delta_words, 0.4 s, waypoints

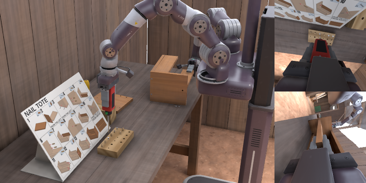R 297 818 2007, -31 0 -95, 0 -100 0, 20. L -119 690 1391, -4 100 0, 38 1 92, 46. Base. Camera 1663, 0 42 91, 100 0 0

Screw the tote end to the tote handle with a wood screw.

R near 2 tipaway 0 close 20 L left 3 down 13 near 3 tipaway 0 close 10 B501500500
